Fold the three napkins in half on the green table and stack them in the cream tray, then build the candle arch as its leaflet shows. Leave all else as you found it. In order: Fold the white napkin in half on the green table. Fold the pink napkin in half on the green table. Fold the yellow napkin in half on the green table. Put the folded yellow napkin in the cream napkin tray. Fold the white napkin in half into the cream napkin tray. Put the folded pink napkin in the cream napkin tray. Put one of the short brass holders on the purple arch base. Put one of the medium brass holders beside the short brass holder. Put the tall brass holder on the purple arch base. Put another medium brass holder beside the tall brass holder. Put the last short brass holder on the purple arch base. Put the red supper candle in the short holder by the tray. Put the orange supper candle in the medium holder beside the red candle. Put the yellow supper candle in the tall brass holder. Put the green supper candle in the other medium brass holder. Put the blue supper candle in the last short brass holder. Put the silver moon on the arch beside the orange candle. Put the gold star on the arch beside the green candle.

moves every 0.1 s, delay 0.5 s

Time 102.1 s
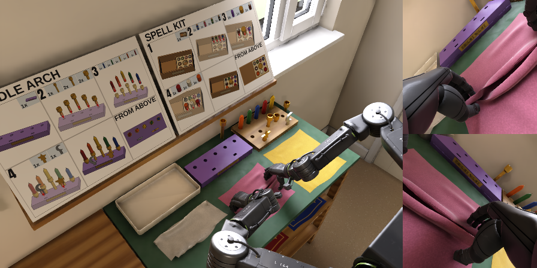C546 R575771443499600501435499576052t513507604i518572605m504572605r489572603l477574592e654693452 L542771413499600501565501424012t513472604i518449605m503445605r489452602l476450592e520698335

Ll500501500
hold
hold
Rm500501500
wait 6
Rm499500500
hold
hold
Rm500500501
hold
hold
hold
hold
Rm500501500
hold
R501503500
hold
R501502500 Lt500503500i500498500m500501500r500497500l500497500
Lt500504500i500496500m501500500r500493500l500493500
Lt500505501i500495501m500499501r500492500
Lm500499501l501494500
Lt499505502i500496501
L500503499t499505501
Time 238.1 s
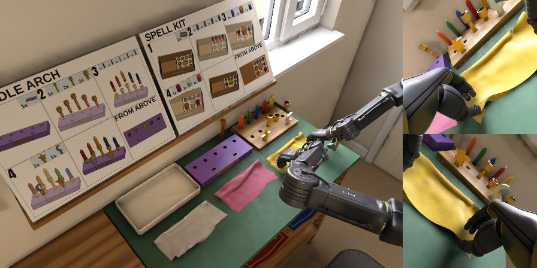C546 R625767487500600500435500576020t513523605i518556606m504556605r489556602l477558592e706694497 L593768462500600500565500424017t513475604i517446605m503445605r489446602l477445592e573693383

R493490510 L493490508e502492503
R492491511e494494498 L492491509
R492492511 L492491509
R492492511 L492491509
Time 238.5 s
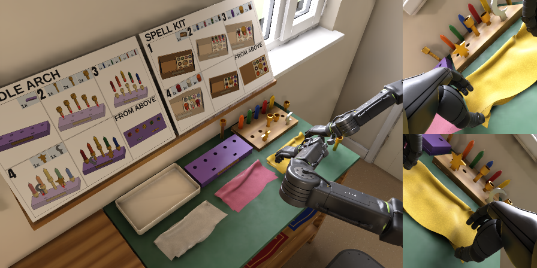C546 R624763489500600500435500576048t512509605i518570606m503570606r490570602l477572592e706692497 L591763463500600500565500424048t512491604i517430605m503430605r489431602l476428592e573691383

R492492510 L492492509
R493493510 L493492509501500500500
R494493509 L493493508
R494494509 L494493507
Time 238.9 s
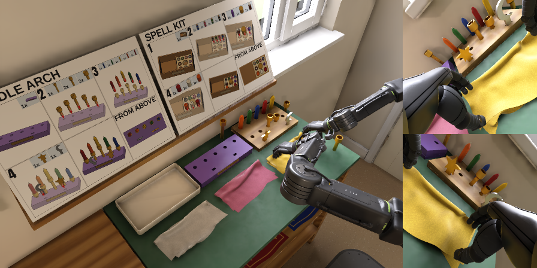C546 R622761493500600500435500576049t512508605i518570606m503570606r490571602l477573592e706691496 L589761466500600500565500424050t512492604i517430605m503429605r489429602l476428592e574689384

R494494508 L494494507
R495495507 L495495506
hold
L499498501
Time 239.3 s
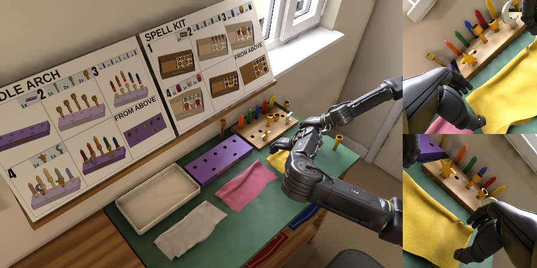C546 R619758496500600500435500576049t512508605i518570606m503570606r490571602l477573592e704689496 L586758469500600500565500424050t512492604i517430605m503429605r489429602l476428592e574688385

hold
hold
R500502501t500505500i500495500m500495500r500495500l500496500 L499502500t500495500i500505500m500505500r500505500l501505500
R499504502t501511499m500497499l500495500 L498505502t501489500m500503500
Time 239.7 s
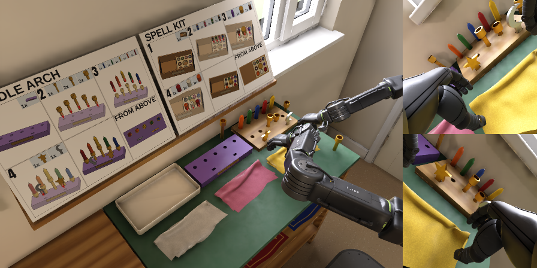C546 R616756500500600500435500576049t512508605i518570606m503570606r490571602l477573592e703689496 L584756472500600500565500424050t512492604i517430605m503429605r489429602l476428592e575688386

R497507504t500502500i500499500m500498500r500499500l500500499 L496507503t500498500i500502500r500502500l500501500
R497508504t500505500i500496500m500497500r500499500l500499499 L496508503t500493500i500504500m500502500r500501500l500501500
R497509505t500498500i500499500m500499500r500499500l500499500 L495509503t500502500i500501500
R497509505501501500500t500499500m500499500 L495510503t500501500l500501500
R497510505 L495511503
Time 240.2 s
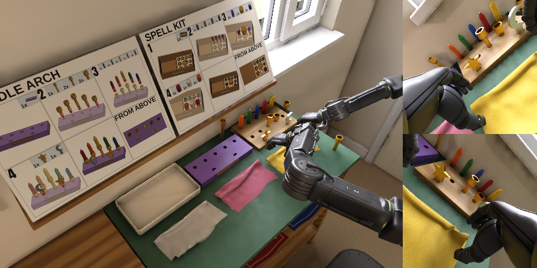C546 R616756500500600500435500576047t513509605i518569606m503569606r490570602l477572592e703689496 L584756472500600500565500424048t512491604i517431605m503430605r489430602l477429592e575688386

R497511504 L496512503
R497511504e492506498 L496512503
R498511504e493504498 L497511503
R499511503e493504498 L498511502
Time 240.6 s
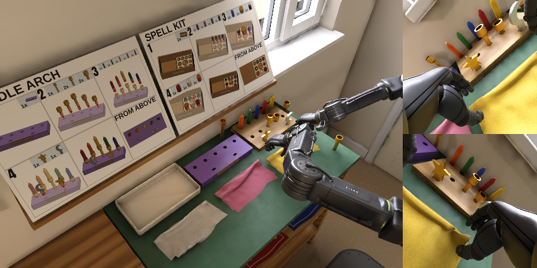C546 R615759502500600500435500576037t513515605i518565606m503565605r490567602l477569592e702691496 L582759474500600500565500424037t513484605i517435605m503434605r489433602l477432592e575690387

R499511502e497507499 L498510501
R499510501 L499509501
R500509501 L499509500
hold
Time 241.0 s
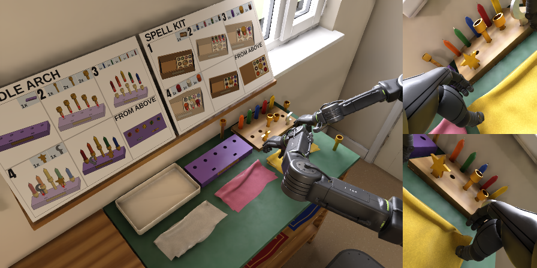C546 R614763504500600500435500576039t513514605i518565606m503566605r490566602l477568592e700693495 L580763475500600500565500424040t513487604i517435605m503434605r489434602l477432592e576693388

hold
R500500499
hold
hold
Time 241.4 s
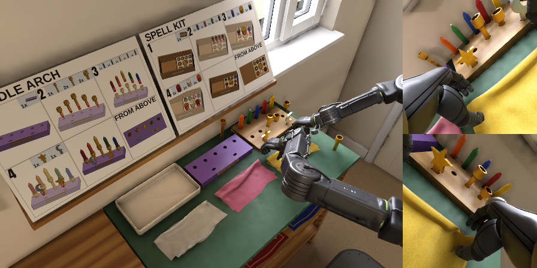C546 R613767505500600500435500576039t513514605i518565606m503566605r490566602l477568592e699695495 L579766476500600500565500424040t513487604i517435605m503434605r489434602l477432592e576695389

hold
hold
R501500499 L501500499
R501501499 L501501499
hold
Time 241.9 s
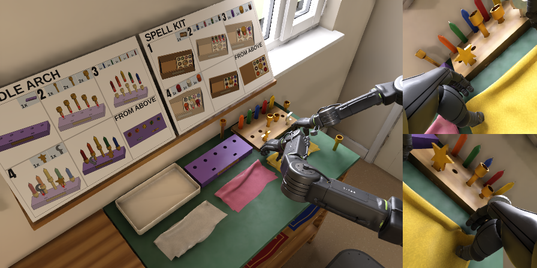C546 R613768505500600500435500576039t513514605i518565606m503566605r490566602l477568592e699696495 L579768476500600500565500424040t513487604i517435605m503434605r489434602l477432592e576696389

R501501500 L500501500
R501501500
R501501499 L501501499
R501501499 L501501499
R500501499 L501501499
R500501499 L501501499
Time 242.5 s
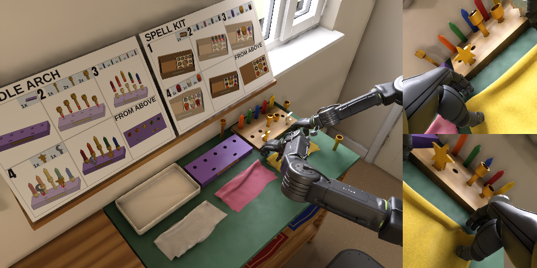C546 R613769505500600500435500576039t513514605i518565606m503566605r490566602l477568592e699696495 L579769476500600500565500424040t513487604i517435605m503434605r489434602l477432592e576696389

Rt500505500i500494500m500495500r500495500l500496500 Lt500495500i500505500m500505500r500505500l500504500
hold
Ri500494500m500495500r500495500l500496500 Li500505500m500505500r500505500
Rt500504500i500494500m500495500r500495500l500496500 Lt500496500i500505500m500505500r500505500l500504500
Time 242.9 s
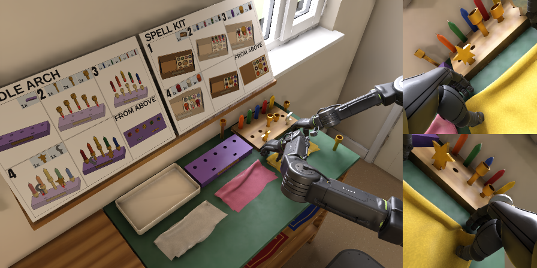C546 R613769505500600500435500576039t513514605i518565606m503566605r490566602l477568592e699696495 L579769476500600500565500424040t513487604i517435605m503434605r489434602l477432592e576696390

Rt500504500i500494500m500495500r500495500l500496500 Lt500496500i500505500m500505500r500505500l500504500
Rt500504500i500494500m500495500r500494500l500495500 Lt500496500i500505500m500505500r500505500l500504500
Rt500505500i500494500m500495500r500494500l500495500 Lt500496500i500505500m500505500r500506500l500505500
Rt500505500i500494500m500495500r500494500l500495500 Lt500496500i500505500m500505500r500506500l500505500
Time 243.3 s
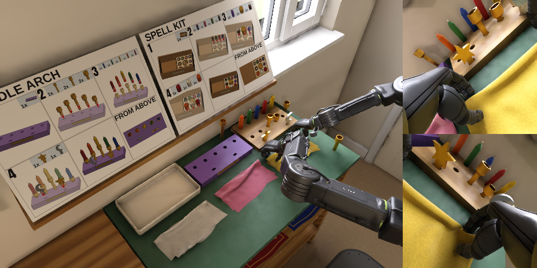C546 R613770505500600500435500576030t513517605i518560606m503561605r490562602l477565592e698697495 L579770476500600500565500424031t513483605i517439605m503439605r489438602l477436592e576696390

Rt500505500i500493500m500495500r500494500l500494500 Lt500496500i500506500m500505500r500506500l500505500
R501500499t500505500i500493500m500495500r500494500l500494500 Lt500496500i500506500m500505500r500506500l500506500
Rt500505500i500493499m500495500r500494500l501494500 L500500499t500495500i500506500m500505500r500506500l500506500
R501501499t500505500i500492498m500495500r500494500l501494500 Lt500495500i500506500m500505500r500506500l500506500
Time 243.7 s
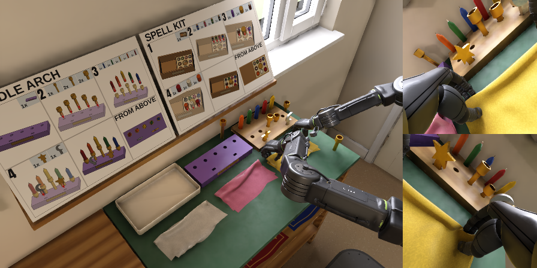C546 R613770505500600500435500576020t513522605i518553606m503555605r490556602l476559592e698697495 L579770476500600500565500424021t513479605i517445605m503445605r489444602l477440592e576696390

Rt499505500m500494500r500494500l500494500 L500501499t500495500i500506500m500505500r500506500l500506500
R501501500t499506500m500494500r500494499l500494500 L501501499t500495500i500507499m500505500r500506500l500506500
Rt500507500m500494500r500495499l500494500 L501501500t499495500i500506498m500505500r500506499l501506500
Rt500507499i500498499m500497499l500494500 Lt500493500m500506500l501506499
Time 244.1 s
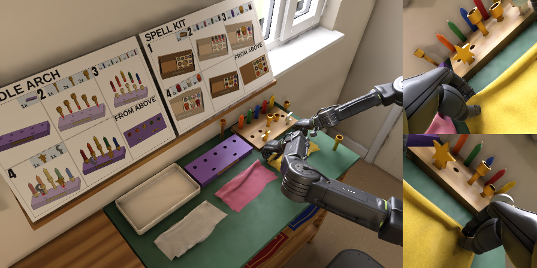C546 R613770505500600500435500576006t513528605i518545606m503549605r490548603l476552592e698697495 L579770476500600500565500424010t513474605i517452606m503451605r489452603l477448592e576696390

R501501499t502522491i498488495m501493496
Rt505537480i497480490m501488493 L501501499t502480492i499510496m501507496
Rt507546469i495476485m502484491 Lt504464481i497519491m502511493l500501500
Lt507455469i496526485m502515490
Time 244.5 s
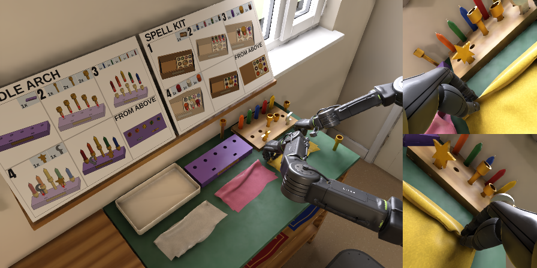C546 R613770505500600500435500576000t512530606i518541605m503544607r490541602l477544592e698697495 L579770476500600500565500424000t513470605i518458606m503457606r489459603l476455592e576697390

hold
Lt508456470
Rt508541471
hold
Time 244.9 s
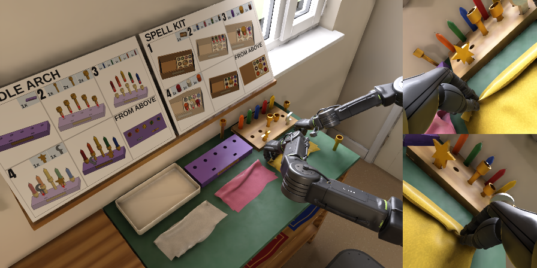C546 R613770505500600500435500576000t513532606i519540605m505543607r490539602l476539592e698697495 L579770476500600500565500424000t512467605i519458605m502459606r489462602l477460591e576697390

hold
Rt508540472
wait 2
R502496499 L501496498
R503492498501500501500 L501491497500499501500
R504487497 L502487496501499501500
R504485496 L503484495
R504483496501500501500 L503483495502500502500
R504483496502500502500 L503483495
